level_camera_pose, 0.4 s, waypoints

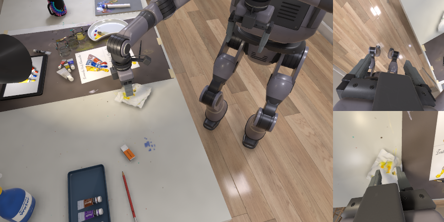R -157 729 654, 1 100 2, -35 -1 94, 44. L 243 499 640, 0 100 0, -86 0 51, 94. Camera 1522, 0 80 60, 100 1 0
R461682414501600502465499594044 L561625410500600500414500551094

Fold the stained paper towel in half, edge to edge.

R461687414500600502467499594004
